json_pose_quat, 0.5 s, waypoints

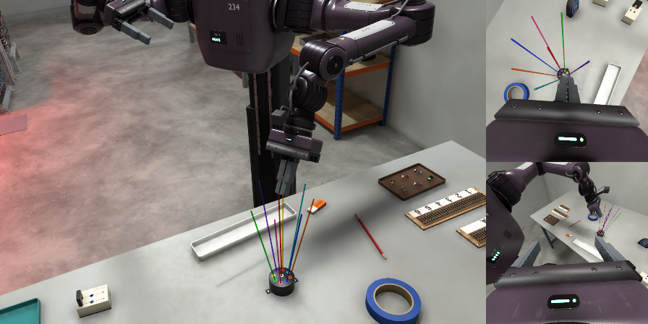R 393 -35 498, -18 86 -48, 98 20 -1, 110. L 539 386 239, 56 -1 -83, -19 -98 -11, 2. Camera 1180 724 793, -69 -47 -55, -52 85 -7
{"right": {"position": [0.393, -0.035, 0.498], "rotation": [0.397, -0.548, -0.664, -0.317], "gripper": 0.110}, "left": {"position": [0.539, 0.386, 0.239], "rotation": [0.025, -0.951, 0.107, -0.289], "gripper": 0.002}}

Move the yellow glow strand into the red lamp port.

{"right": {"position": [0.393, -0.034, 0.497]}, "left": {"position": [0.540, 0.387, 0.237], "rotation": [0.025, -0.951, 0.107, -0.288], "gripper": 0.024}}
